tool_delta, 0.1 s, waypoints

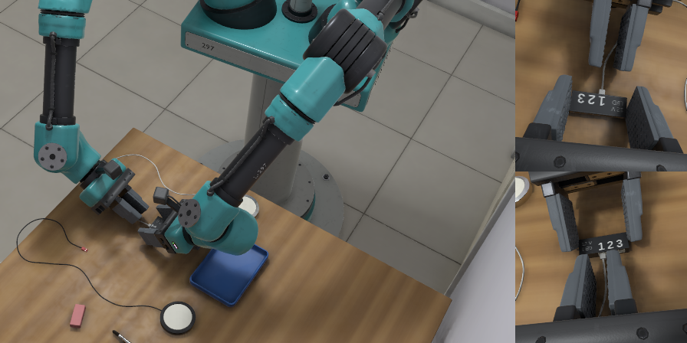R -114 1247 852, 77 48 -41, -47 0 -88, 15. L -73 1252 828, -73 57 38, 47 0 88, 54. Camera 1278, 8 79 61, 100 -10 0

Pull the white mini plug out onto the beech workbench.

R501500505499500501500 L498500501500499499492
